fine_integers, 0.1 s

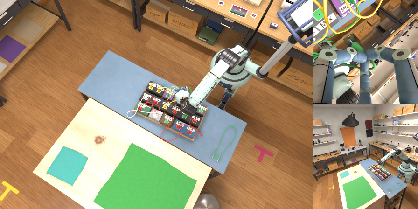R 405 -233 196, -59 -51 -63, -46 -43 78, 0, tips 0 -6 131, 8 2 135, -8 2 135. Base. Camera 1090 -24 1626, -34 -18 -92, -51 86 2
40518,-23303,19575,20964,-9297,-4722,0,0,-645,13091,806,235,13503,-816,207,13525,0,0,0

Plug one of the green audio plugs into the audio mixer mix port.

40508,-23359,19125,20979,-9275,-4708,2787,0,1219,11442,-2265,-1285,9843,2368,-1377,9785,5,-8,0
